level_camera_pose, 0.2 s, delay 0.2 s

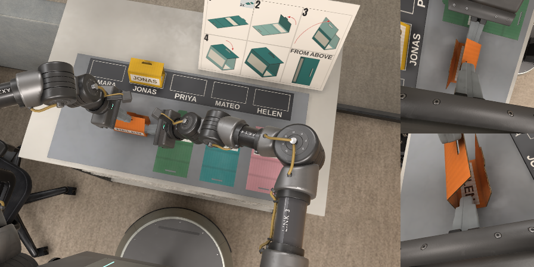R -187 1078 266, -76 63 14, 18 0 98, 0. L -234 991 280, 34 94 -7, -19 -1 -98, 0. Base. Camera 1879, -1 97 23, 100 1 0
R453770317424563514518500598000 L441748320534594493481499402000 B500500500

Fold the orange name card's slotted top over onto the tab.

R453771317425564514519500598000 L443750327534594494482500402000
